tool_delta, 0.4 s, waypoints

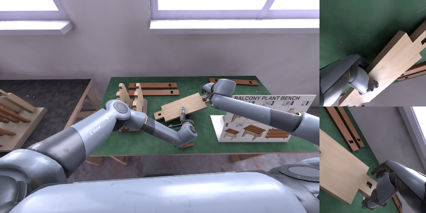R 310 522 458, 31 95 7, -21 -1 98, 76, tips 17 0 124, 28 93 125, 6 93 125, -17 93 121. L 160 596 402, 4 -8 100, -30 -95 -6, 12, tips 17 -32 123, 25 -60 124, 6 -61 124, -14 -61 121. Base. Camera 1443, 0 81 59, 100 0 0

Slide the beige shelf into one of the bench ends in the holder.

R529509444497504478487t500506500i500494500m500492500r500492500 L501531498502496507488t503474489i499515494m500510496r500503499 B500500500
